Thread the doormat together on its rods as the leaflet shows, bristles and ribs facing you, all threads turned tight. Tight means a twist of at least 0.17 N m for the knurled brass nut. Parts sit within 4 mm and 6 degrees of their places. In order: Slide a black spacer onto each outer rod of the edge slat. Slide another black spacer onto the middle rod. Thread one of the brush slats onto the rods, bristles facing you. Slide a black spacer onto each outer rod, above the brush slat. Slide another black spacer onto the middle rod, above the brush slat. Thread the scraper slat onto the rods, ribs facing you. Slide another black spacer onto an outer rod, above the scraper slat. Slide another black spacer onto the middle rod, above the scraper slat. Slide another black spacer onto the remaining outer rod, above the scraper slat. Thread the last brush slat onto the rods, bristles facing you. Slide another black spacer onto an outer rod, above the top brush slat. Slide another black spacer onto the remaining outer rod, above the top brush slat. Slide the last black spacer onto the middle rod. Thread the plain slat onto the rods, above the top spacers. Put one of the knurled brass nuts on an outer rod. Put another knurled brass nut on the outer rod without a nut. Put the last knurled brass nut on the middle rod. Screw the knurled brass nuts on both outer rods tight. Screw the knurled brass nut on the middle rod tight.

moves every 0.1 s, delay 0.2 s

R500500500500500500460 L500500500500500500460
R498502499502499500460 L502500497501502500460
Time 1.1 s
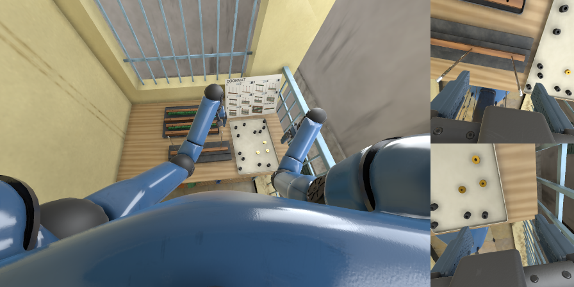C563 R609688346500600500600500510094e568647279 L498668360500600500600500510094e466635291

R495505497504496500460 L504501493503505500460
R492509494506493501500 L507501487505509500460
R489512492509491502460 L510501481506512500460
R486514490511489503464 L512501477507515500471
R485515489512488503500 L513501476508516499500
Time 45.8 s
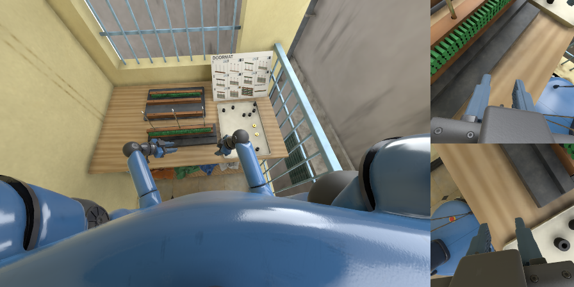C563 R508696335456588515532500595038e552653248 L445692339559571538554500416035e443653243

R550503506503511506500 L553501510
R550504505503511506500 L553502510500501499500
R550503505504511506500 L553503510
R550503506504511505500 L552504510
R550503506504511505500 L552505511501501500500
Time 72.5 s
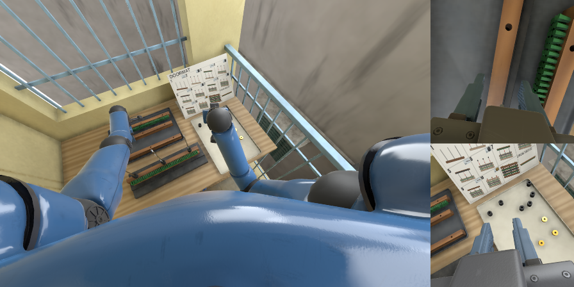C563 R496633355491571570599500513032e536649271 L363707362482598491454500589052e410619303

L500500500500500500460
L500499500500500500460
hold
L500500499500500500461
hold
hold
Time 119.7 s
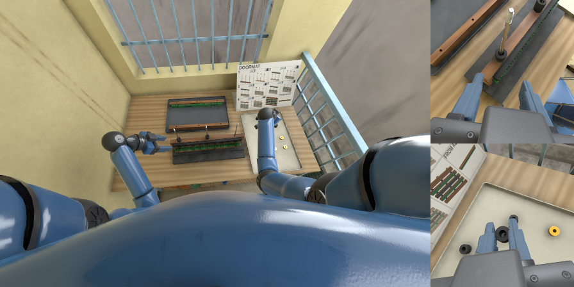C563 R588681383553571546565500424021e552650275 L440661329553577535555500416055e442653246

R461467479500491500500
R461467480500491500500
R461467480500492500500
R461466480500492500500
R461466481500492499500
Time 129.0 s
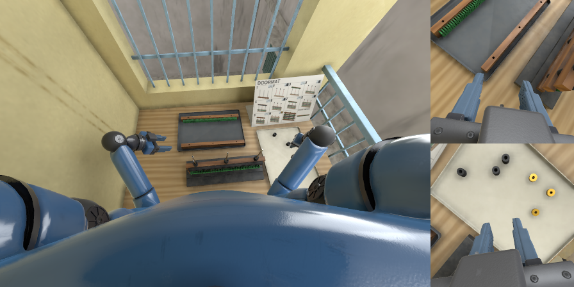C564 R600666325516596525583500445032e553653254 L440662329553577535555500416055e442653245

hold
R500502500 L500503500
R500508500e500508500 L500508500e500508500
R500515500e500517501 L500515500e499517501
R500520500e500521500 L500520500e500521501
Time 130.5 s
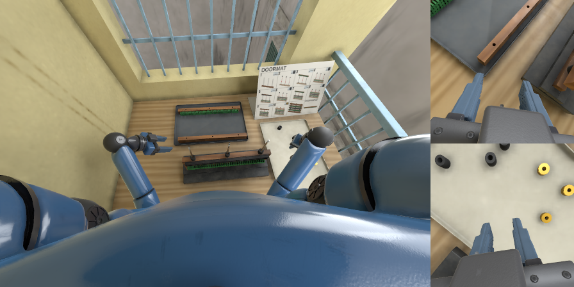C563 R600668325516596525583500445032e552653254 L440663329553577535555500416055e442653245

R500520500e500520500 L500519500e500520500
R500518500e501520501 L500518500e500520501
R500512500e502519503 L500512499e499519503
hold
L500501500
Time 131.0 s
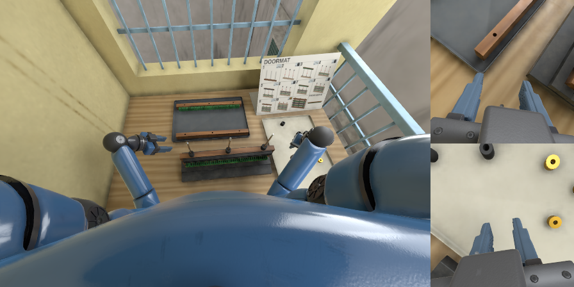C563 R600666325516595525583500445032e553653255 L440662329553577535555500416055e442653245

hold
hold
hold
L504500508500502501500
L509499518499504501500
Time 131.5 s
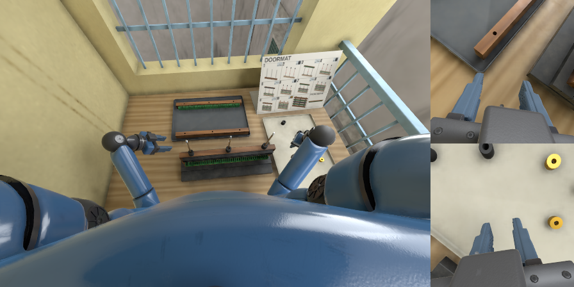C563 R600666325516596525583500445032e553653255 L440662329553577535555500416055e442653246

R500501500 L515499528498506502500
L519500536498507503500
L521499541499508504500
L522499542499509504500
L523499543498509504500
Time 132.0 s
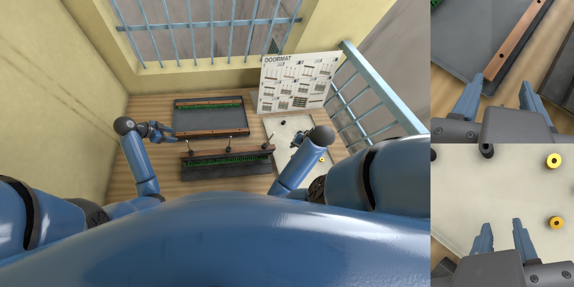C563 R600666325516596525583500445032e553653255 L447662342553580527546500411055e439651257

L523499543499509504500
L522499543499509504500
L521499543499508504500
L522498544500508504500
L522499544500509504500
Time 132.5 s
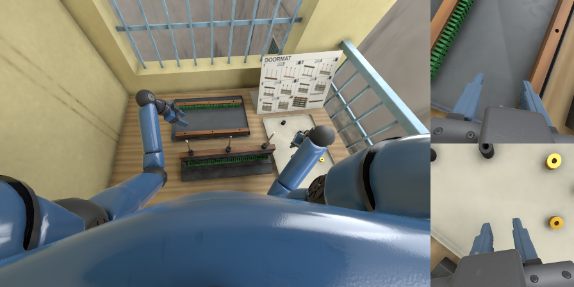C563 R600666325516596525583500445032e553653255 L461661369550585514528499404055e439641286

L522499544500509504500
L521499543500508504500
L518499538500507504500
L515498532500506503500
L510499523501505502500
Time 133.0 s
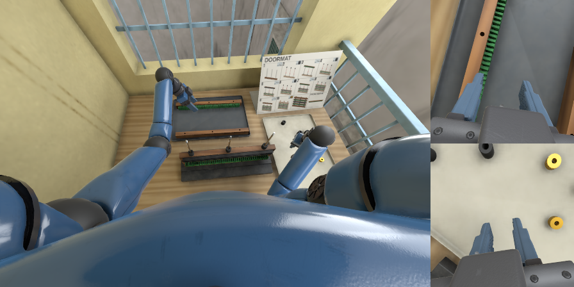C564 R600666325516596525583500445032e553653255 L473661392545589505512499401055e445622310

L507499515501503502500
L503500508
hold
L499500500
hold
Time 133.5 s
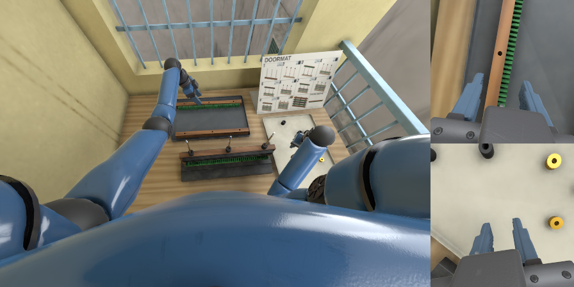C563 R600666325516596525583500445032e553653255 L477661399543590503507500400055e447611318

hold
hold
L501509501
L501518501500501500500
L501520500
L501518500
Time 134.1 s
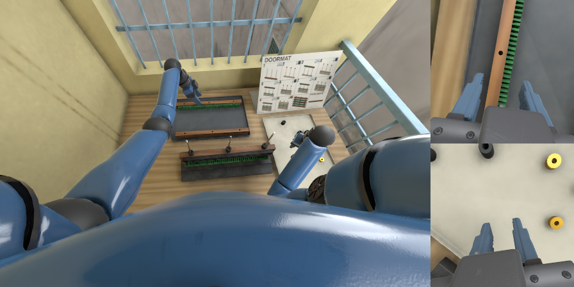C563 R600666325516596525583500445032e553653255 L477664399543590503507500400055e448611318

L500514500
L500510500
L500505500
hold
hold
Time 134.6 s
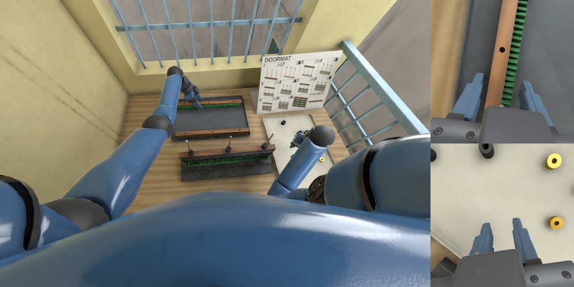C563 R600666325516596525583500445032e553653255 L477672400543590503506500400055e448610319

L500500500500500500460
L500500500500500500460
L500499500500500500460
hold
L500500499500500500460
L500500499500500500462
hold
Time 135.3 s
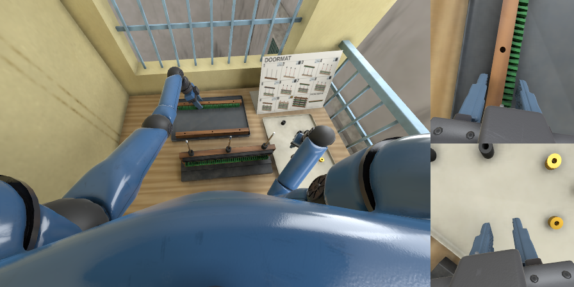C563 R600666325516596525583500445032e553653255 L477672400543590503506500400038e448610319

hold
R500498500 L500499500
R500495500e500496500 L500496500e500496500
R500492500e500491499 L500491500e500491500
R500488499e499487499 L500486500e500487500
R500483499e500483499 L500482500e499483500
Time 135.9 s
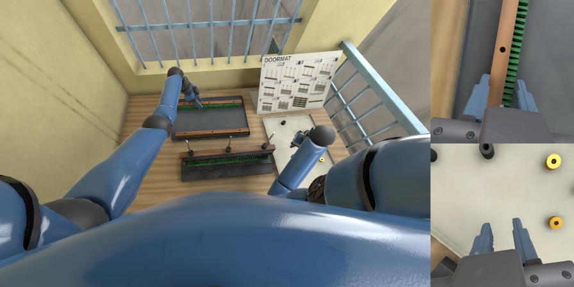C564 R600666325516596525583500445032e553652255 L477672399543590502506500400037e448609318

R500479499e500480500 L500477500e499481500
R500476500e501479502 L500474500e499481499
R500474500e502480503 L500473499e499482499
R500477499e501480501 L500477499e499481499
R500480499e500480499 L500480500500500499500e499480500
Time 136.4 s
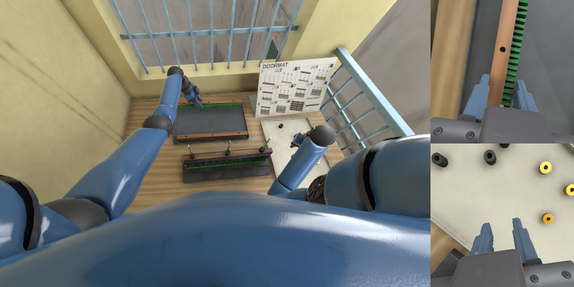C563 R600665325516596525583500445032e553653255 L477671400543590503506500400037e448610319

R500480500e500480500 L500479500e499480500
R500480500e500480500 L500478500e500480500
R500479500e500480500 L500478500e500480500
R500480499e500480500 L500479500e500480500
R500481500e500480499 L500480499e500480500
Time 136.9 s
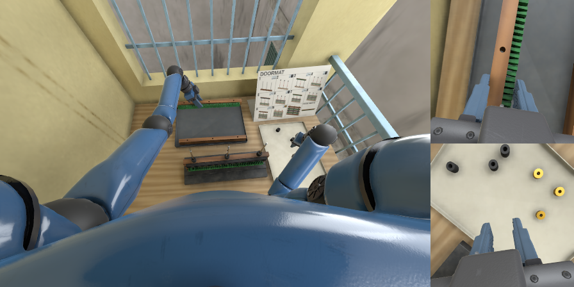C564 R600664325516596525583500445032e554652256 L477670400543590503506500400037e448609318

R500480500e500480500 L500479499e500480500
R500479499e500480500 L500479500e500480500
R500480499e500480499 L500480500e500480500
R500480500e500480500 L500479499e500481500
R500480500e500480500 L500479499e500481500
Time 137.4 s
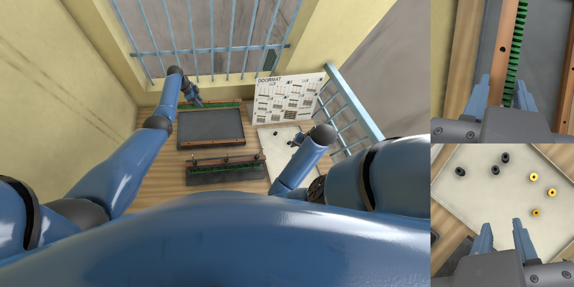C564 R600664325516596525583500445032e554652256 L477670400543590503506500400037e448609318

R500481499e500480499 L500480500e500480500
R500480499e500480500 L500479500e500480500
R500480500e500480500 L500479500e500480500
R500480500e500480500 L500479499e500480500
R500480499e500480500 L500479499e500480500
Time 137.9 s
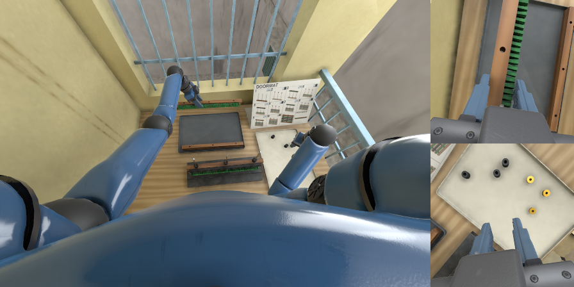C564 R600664325516596525583500445032e554652256 L477670400543590503506500400037e448609318

R500480499e500480500 L500479499e500480500
R500479500e500480500 L500479500e500480500
R500479500e500480500 L500478500e500480500
R500480499e500480500 L500479500e500480500
R500481499e500480499 L500480499e500481500
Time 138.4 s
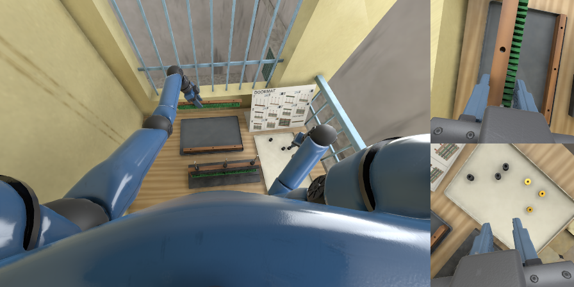C563 R600665325516596525583500445032e554651256 L477670400543590503506500400037e448609318

R500480500e500480500 L500479499e500480500
R499481500e499480499 L500480500e500479500
R499484499e498480497 L500483500e500479501
R500488499e498484497 L500488499e500483500
R500493500e499490499 L500492500e500490500
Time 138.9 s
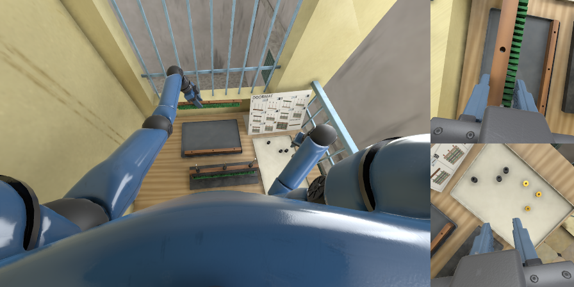C563 R600665325516596525583500445032e553652255 L477671400543590503506500400037e448609319

R500497500
L500498500
hold
hold
hold
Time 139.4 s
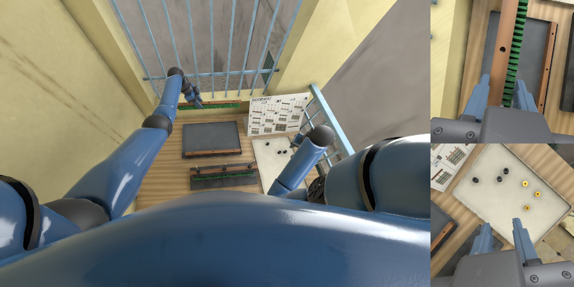C564 R600666325516596525583500445032e553653255 L477672400543590503506500400037e448610319

R504509502501501499500 L502498490
R508519507502502498500 L505497478
R511529511503502498500 L508497466
R514536514504503498500 L510496459
R516543516505503497500 L512496453500499499500
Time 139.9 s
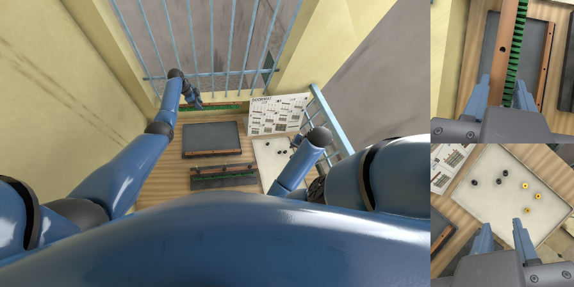C564 R603672328518595526582500443032e552653253 L478671393543590503506500400037e449622309

R517546517505504496500 L513495450
R518547518505504496500 L513495448
R518547518505504496500 L512496448
R518547518505504496500 L513496449499500500500
R518546519505504496500 L513496449
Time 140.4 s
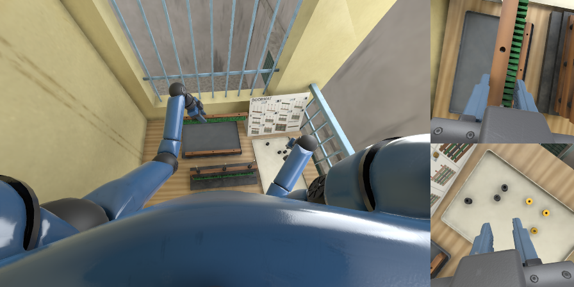C563 R612697337525591532578500438032e552653254 L485669367543590504508501400037e450641286

R518546519505504496500 L513496449499499499500
R517546518505503495500 L513497449
R515542516504503496500 L513497448
R513534513503503497500 L512497448
R510524510503502497500 L512498449
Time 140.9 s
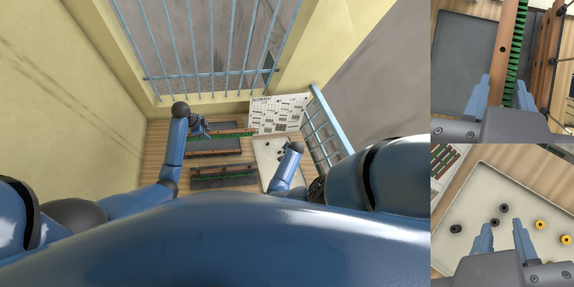C563 R621723347534586537574500433032e559652263 L492667339543590504509500400037e449650264

R506517507502501498500 L513499449500500499500
R503508503 L512500454
L509501462
R500499500 L507502472
L505501481
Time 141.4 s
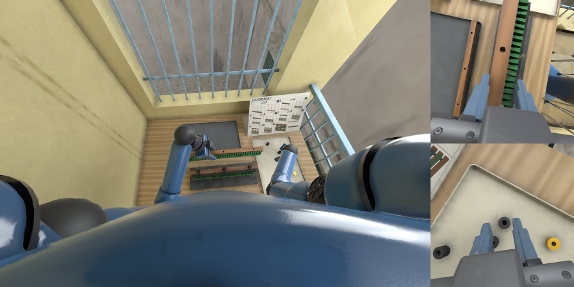C563 R625734352538584539572500430032e562651269 L498667312543590505509501400037e445653243

L503501491
L501500498
hold
L500499500500499500500
hold
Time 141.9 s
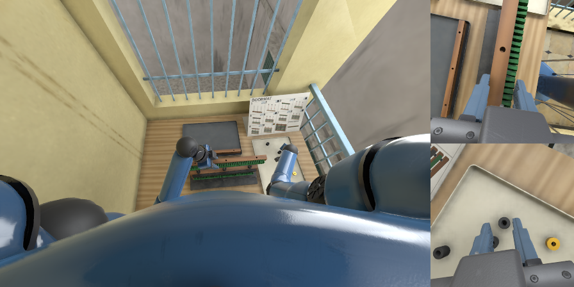C563 R625734352538584539572500430032e562651268 L500668305543590504509500400037e443653239

hold
R503509502 L500502500
R506518504 L500506500
R507521505 L500507500
R506520505 L500506500
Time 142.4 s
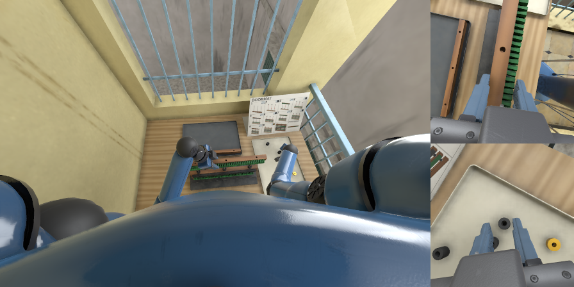C563 R626736352538584539572500431032e565650272 L500669305543590505510500400037e443653239

R504515503 L500506500
R502509501 L500506500
R501504500 L500504499
R500501500
hold
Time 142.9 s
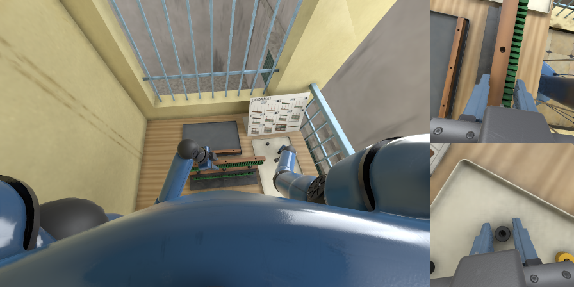C564 R628745354538584539572500430032e570647279 L500672305543590505510500400037e442653237

R500500500500500500468
hold
hold
hold
hold
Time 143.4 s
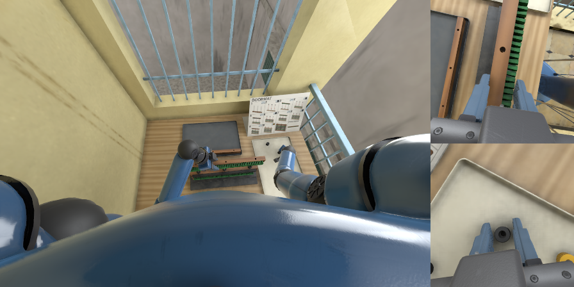C563 R629745354538584539572500430023e570646280 L500673305543590505510500400037e442653237

hold
hold
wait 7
R499490500 L500505500
R498478499 L500513500
R492468495500501500500 L499520499
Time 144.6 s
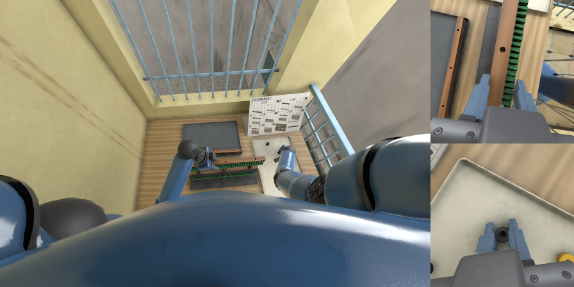C564 R629743354538584539572500430021e569647278 L500674305543590505510500400037e442653237

R485461491 L499525499
R479457489 L499528499
R475457488501501500500 L499528499
R474458487 L500525500
R474459486500501500500 L500520500
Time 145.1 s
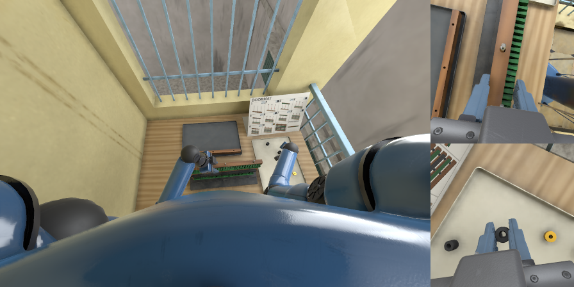C563 R620722350539584539571500429021e557652261 L500688305543590504510500400037e440652233

R473460486 L500514499
R473460486500501500500 L500509499
R472459486500501500500 L500504500
R472460485500501500500
R471460485500501500500
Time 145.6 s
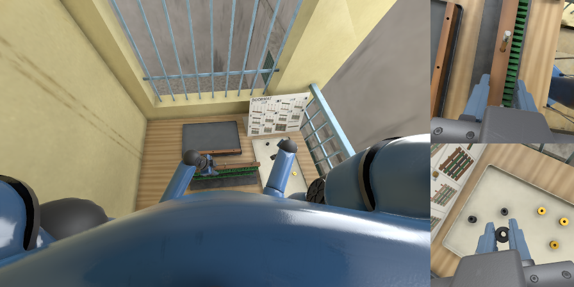C563 R605700342539584538570500428021e549652246 L500696305543590505510500400037e439652231

R471461486
R471461486500501500500
R472461486
R475466487
R479472489500501501500
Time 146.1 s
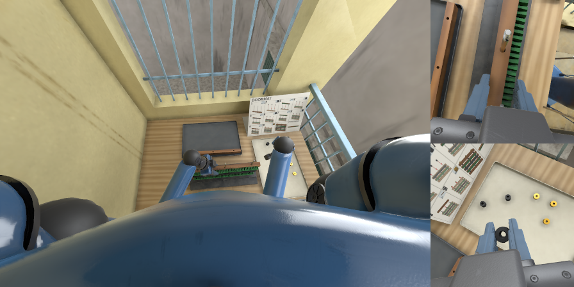C563 R589678333540583538569500427021e548651236 L500696305543590505510500400037e439652231

R485479492
R490486495499501500500
R495493498
hold
hold
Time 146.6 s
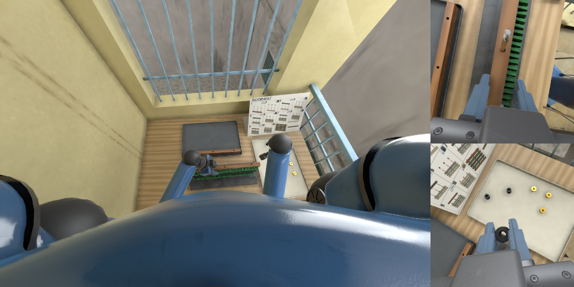C563 R582668329540584537568500426021e549651235 L500696305543590505510500400037e439652231

hold
L500500499500500500515
hold
hold
hold
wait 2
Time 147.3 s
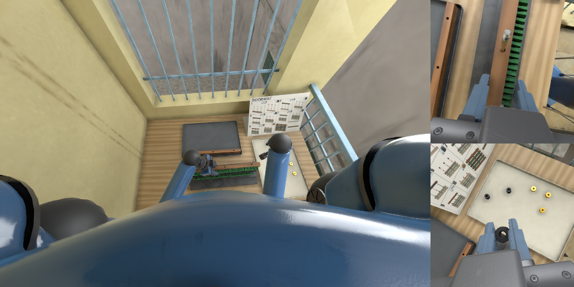C563 R582668330540584537568500426021e549651235 L500696305543590505510500400052e439652231

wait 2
R492501496500501500500 L500489500
R482502491500502500500 L499478502
R473503486500503500500 L494472509
R466505482500503500500 L488472518500501500481
R461505480500504500500 L481484530
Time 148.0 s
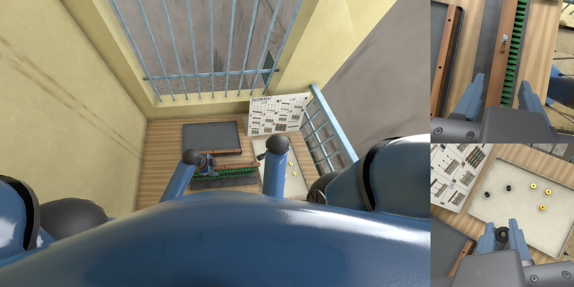C563 R576668327541584536566500425021e552650231 L499690306543590505510500400052e440652233

R460505480500505501500 L475499539
R464505482500504501500 L472508543499501500500
R470505485499503501500 L472511543
R478504489499503501500 L476511538
R485502492 L480510531501500501500
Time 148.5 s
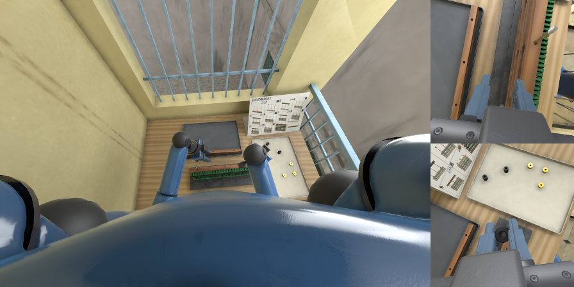C563 R556671316544583533560500420021e563649229 L487686325544590503508499400033e445652249

R493501496500501500500 L485508521
R498500498 L490505513
L495503507
hold
L500500500500500500500
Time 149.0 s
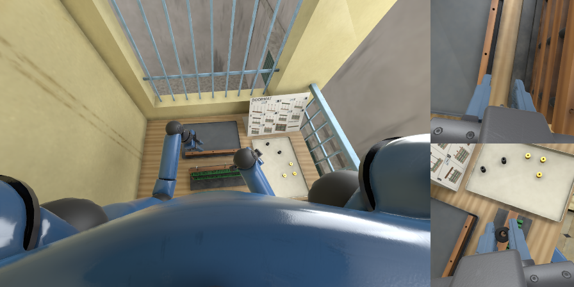C563 R551672314545584532558500419021e565649231 L478690338543590503508500400033e446651257

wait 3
R500500501
hold
hold
R500500500
hold
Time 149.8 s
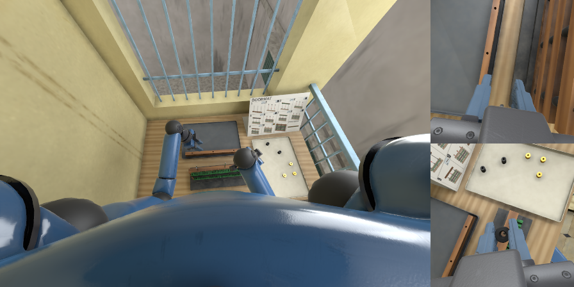C563 R551672314545584532558500419021e564649231 L478691338543590503508500400033e445651257

hold
R500503499
R500506499500500501500
R500507499
R500506500
R500506500
R500506500
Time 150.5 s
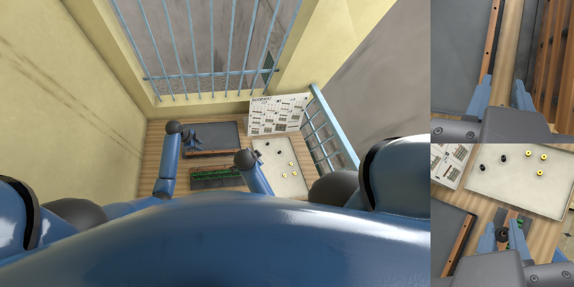C563 R551675314544584532558500419021e565649230 L478691338543590503508500400033e445651257

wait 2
R500500500
hold
R500501500
R500506500
R500512499
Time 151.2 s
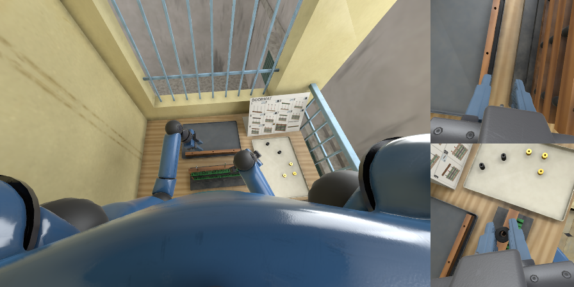C563 R551677314544584532558500419021e565649229 L478691338543590503508500400033e445651257

R500519499
R500523500
R500523500
R500519500
R500514500
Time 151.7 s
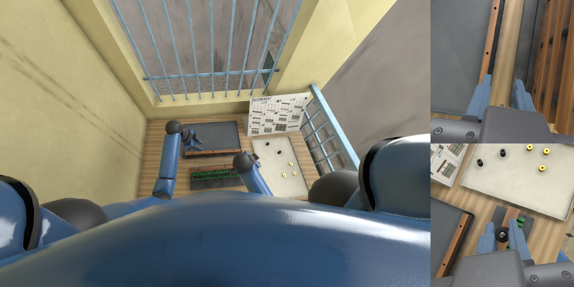C563 R551686314544584532558500419021e566648227 L478691338543590503508500400033e445651257

R500509500500500500514
R499504500
hold
hold
hold
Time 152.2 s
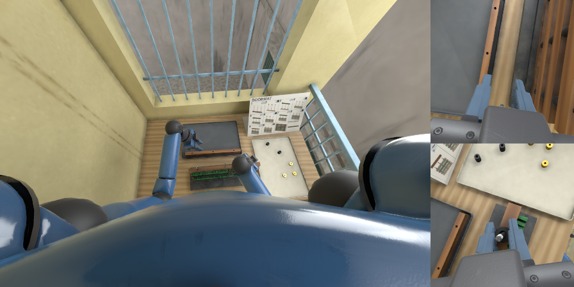C563 R551691314544584532558500419021e567648227 L478691338543590503508500400033e445651258

hold
hold
hold
R496491496
R493482494
R502475502499498501500
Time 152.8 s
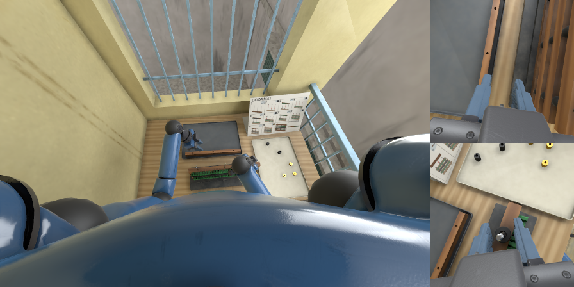C563 R551691313544584532558500419035e567648227 L478691338543590503508500400033e445651257

R515473512498496502503
R529482521498494502500
R538496527498492503500
R543507527497491503500
R543515525497490502500
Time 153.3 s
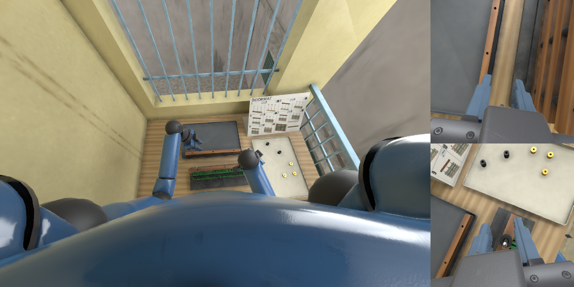C563 R558680319539586532564500423035e558649226 L478691338543590503508500400033e445651258

R541523522498490502500
R540529519498490502500
R538533517498490502500
R536535516498490502500
R535537516498491501500
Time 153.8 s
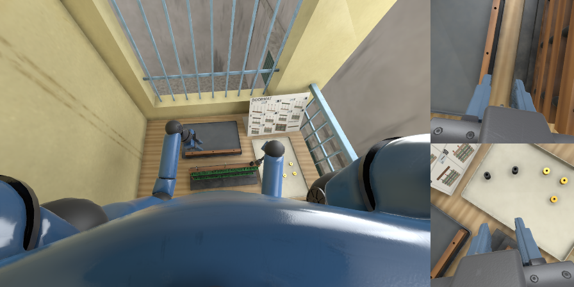C563 R581692331528590534577500436038e547651236 L478691338543590503508500400033e445651257

R533538517498492501500
R532539518498493501500
R531540518499494501500
R530540519499494500500
R529538519498494500500
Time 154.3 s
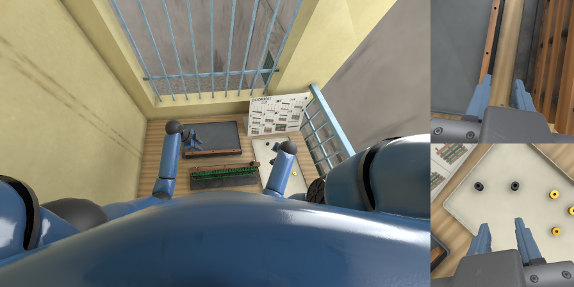C563 R600712341520592534586500449038e551653252 L478691338543590503508500400033e445651257

R525534517498495501500
R521529514499496501500
R515522510499497500500
R509515507500498500500
R504507503500499500500
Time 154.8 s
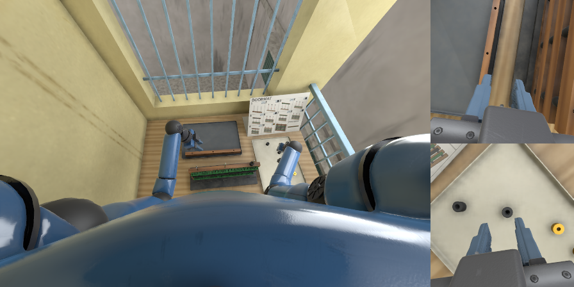C564 R614731350516593534591500458038e563650269 L478691338543590503508500400033e445651257

hold
L500499500
hold
R500502500
R501510502
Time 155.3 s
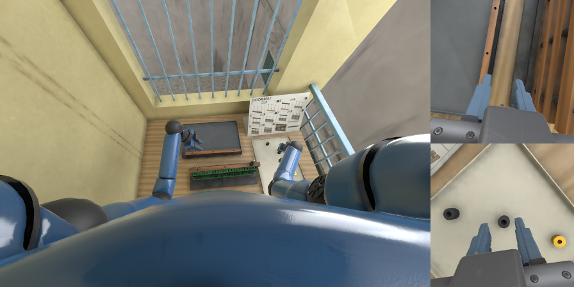C563 R616734351515593534591500459038e564650271 L478690338543590503508500400033e446651258

R502518503 L500500500
R502521504
R502520504
R502516503
R501511502
